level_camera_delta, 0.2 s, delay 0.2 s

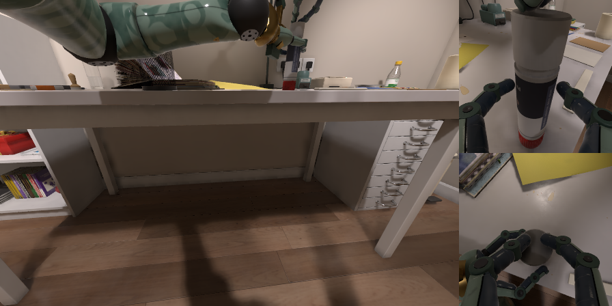R 155 -143 437, -34 69 64, 89 2 46, 7, tips 0 -9 96, 0 9 96. L 152 -82 433, 71 15 69, 70 0 -72, 34, tips 0 23 97, 0 -22 97. Head 39 23. Camera 755, 0 39 92, 100 0 0

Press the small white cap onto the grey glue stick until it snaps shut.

R501499500498500500501t500499500i500500501 L501502503500500500500t500500500i500499500
